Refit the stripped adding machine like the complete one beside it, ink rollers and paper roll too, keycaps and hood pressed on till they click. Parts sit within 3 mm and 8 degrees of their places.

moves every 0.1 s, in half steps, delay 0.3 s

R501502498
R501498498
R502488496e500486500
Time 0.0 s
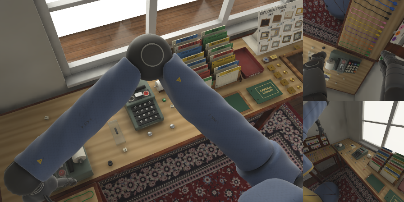C557 R423748305500600499427499432152t500408677i515590678m485590678e509627365

R502472496e500470500
R502460496e500458500
R501452498e501454498
R501448498e503452499
R501452498e503452499
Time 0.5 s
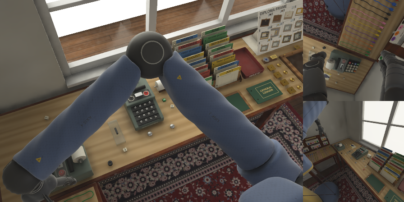C557 R423743305500600499427499432152t500408677i515590678m485590678e509621365

R501456498e501456498
R499462497e498460499
R500460496e498458499
R502460496e500456500
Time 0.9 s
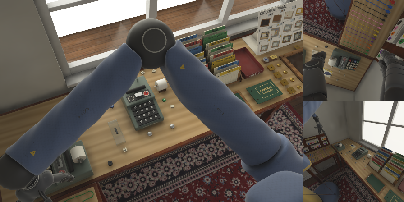C557 R423732306500600499427499432152t500408677i515590678m485590678e509612365

R502460496e500458500
R501460498e500458500
R501458498e500456500
R501458498e500456500
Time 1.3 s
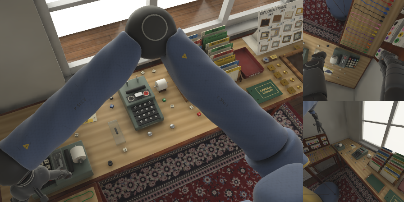C557 R423723305500600499427499432152t500408677i515590678m485590678e509603365

R502462496e500458500
R502470496e497464501
R502482496e497476501
hold
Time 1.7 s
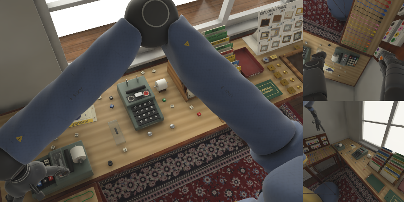C557 R423715306500600499427499432152t500408677i515590678m485590678e509594365

R501502498
hold
hold
hold
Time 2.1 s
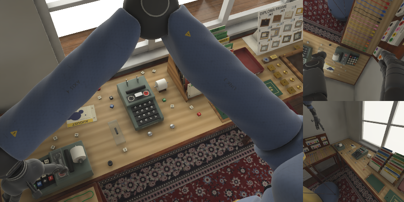C557 R423712305500600499427499432152t500408677i515590678m485590678e508591365

hold
hold
hold
hold
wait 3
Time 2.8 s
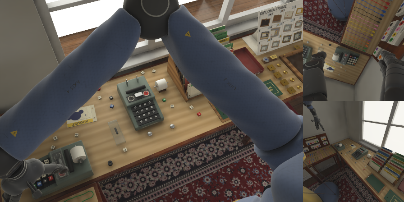C557 R423712306500600499427499432152t500408677i515590678m485590678e509591365

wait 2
R506504501t500507500i500493500m500493500
R512510508t500512500i500488500m500488500
R525520522t500511500i500489500m500489500
R539528538500502500500t500509499i500490499m500490499
R557536556500504500500t500507499i500489499m500489499e539510560
R571542568t500506500i500489500m500489500e551510571
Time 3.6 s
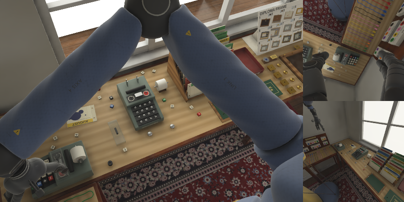C557 R425714308500600500427500432137t500419677i515579679m485579679e510592368

R580546577500504500500t500506500i500488500m500488500e561512579
R586550582t500507500i500488500m500488500
R586554582500504500500t500508500i500488500m500488500
R586558582501504498500t500508500i500488500m500488500e569526576
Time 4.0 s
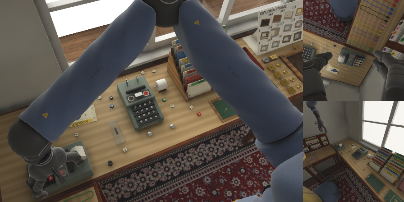C557 R439723322499600499425499434115t500428677i515565678m485565678e520594382

R583558583501504498500t500509500i500488498m500488498e570524570
R584560582t500509500i500488493m500488493e573526567
R584562582501504498500t500510500i500488488m500488488e576530566
R584562582t500509500i500487485m500487485e577536564
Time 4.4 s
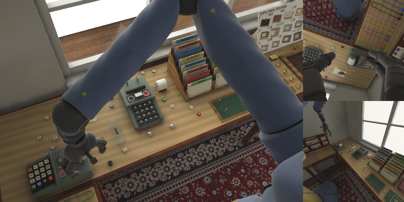C557 R457734341499600499423499436090t500438677i515550678m485550678e535600399

R583562583502504501500t500509498i500489489m500489489e582532560
R584564582500504500500t500512490i500491494m500491494e585534557
R584564582501504498500t500512486i500498498m500498498e587538554
R584564582501504498500t500512485i500497500m500497500e589540550
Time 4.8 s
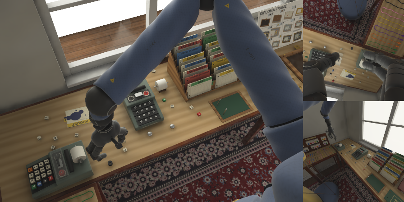C557 R475748359499600499422499438061t500450676i515533662m485533662e552608413

R583566583t500510491e592536545
R583564583502504501500t500508496e593538541
R584564582503504499500t500496504i500498499m500498499e595538538
R584564582503504499500t500494503i500500499m500500499e595540533
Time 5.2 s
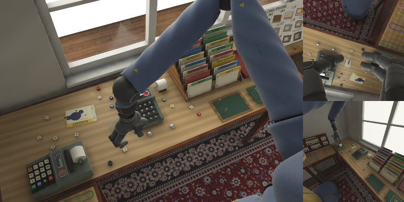C557 R493762377500600499420499440040t500466659i515528660m485528660e570616424

R583566583500504500500t500500499i500501500m500501500e598540528
R583564583500504500500m500501501e594540524
R583564583503504499500i500500501e591538520
R582564581503504499500t500503499e591538515
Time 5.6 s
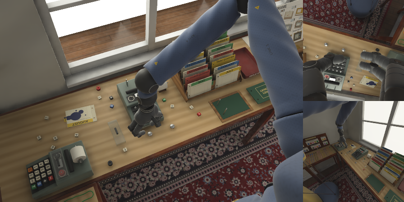C557 R511776396500600499418499442041t500464661i515527660m485527660e590625431

R583564583502504501500t500503499i500499500m500499500e589536510
R584562582502504501500i500500499e587534506
R580560580t500502500e598556506
R579560579502504501500e618590502
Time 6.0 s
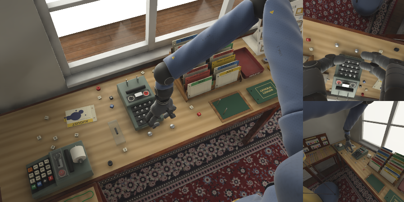C557 R529789414500600499417500444036t500469659i515528660m485528660e609634435

R580560581e626600495
R582560581503504499500i500500501e599574490
R580558580503504499500e568542490
R578554581502504501500e553526489
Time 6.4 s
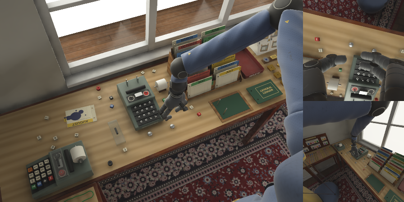C557 R547802432500600499416499446034t500471659i515528659m485527660e632650435

R577554578e557542486
R571554572502504501500e563566483
R560550558e554568483
R545546543e534552486
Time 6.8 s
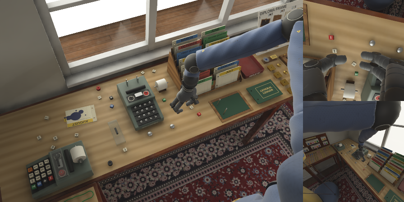C557 R564815450500600499414499448034t500471659i515528660m485527660e645658433

R526540524503502499500
R510530512
R501522503
R501514498
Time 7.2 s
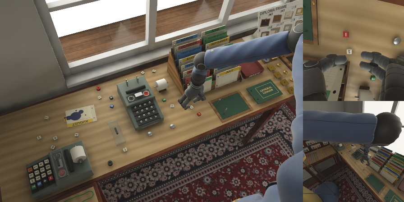C557 R575824460500600499413500450034t500471659i515528660m485527660e652669430

hold
hold
hold
R499500497
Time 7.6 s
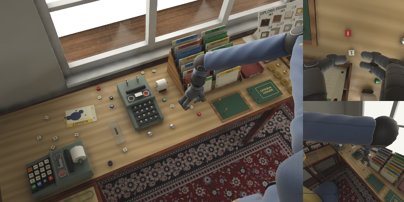C557 R575828461500600500413500450034t500471659i515528660m485527660e651671430

hold
hold
hold
hold
hold
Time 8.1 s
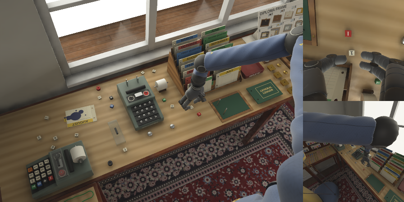C557 R575828461500600500413500450034t500471659i515528660m485527660e651671430

hold
R500498496
hold
R500500496
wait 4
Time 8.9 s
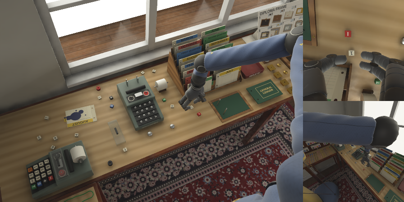C557 R575828460500600500413500450034t500471659i515528660m485527660e651671430

hold
R502518501t500505500i500495500m500495500
R504536505
R504542505500502500500i500495500m500495500
R503532504t500503500i500495500m500495500
R501518498i500495500m500495500
R499506497t500503500i500495500m500495500
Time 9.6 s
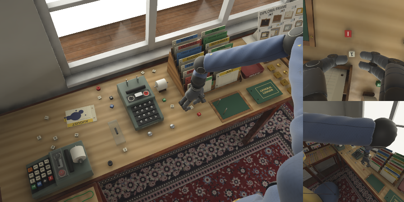C557 R576834461500600500413500451025t500475659i515523660m485523660e649675430

Rt500504500i500495500m500495500
Rt500504500i500495500m500495500
Rt500504500i500495500m500495500
Rt500504500i500495500m500495500
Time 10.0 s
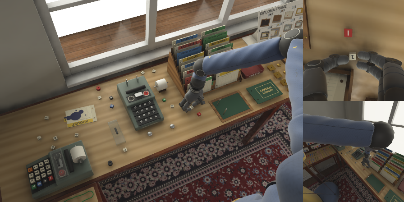C557 R576836462500600500413500451017t500478659i515518660m485518660e648676430

Rt500499500i500500499m500495500
Rt500499499m500495500
Rt500502498i500497498m500499499
Rt500505498i500496499m500499499
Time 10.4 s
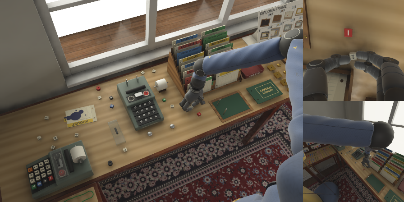C557 R576836462500600500413500451010t500481660i515515661m485512660e648676430

Ri500495499m500500499
Rt500505498m500499499
Ri500494498
hold
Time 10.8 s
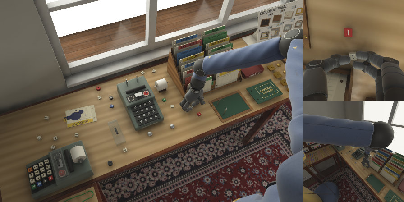C557 R576836462500600500413500451008t500481659i515515660m485509660e648676430

R499498497i500494497
R499490497
R499478497
R497462496e508476502
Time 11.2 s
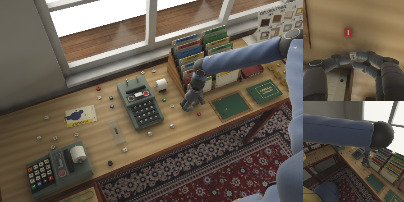C557 R576836462500600500413500451008t500481659i515515661m485508659e648676430

R492450494
R476444490500502500500
R459444483499504502500
R432452474499506502500
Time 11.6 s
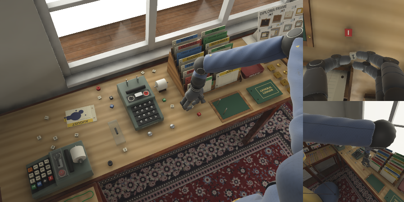C557 R575829461500600500413500451008t500481659i515515661m485508659e651672430

R406460468499508502500e448492514
R385466461501510503500e426494518
R376470456501512503500e417500518
R374476453501512503500e416506515
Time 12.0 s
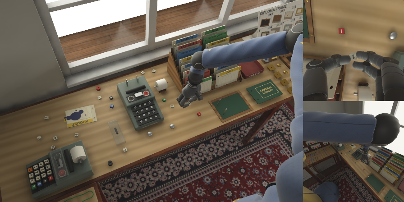C557 R564819458498600500411499454008t500481659i515515661m485508659e646669432

R373478455501512503500e410506512
R373484455501512503500e401508510
R373492455503512504500e401512505
R379498456503512504500e398516501
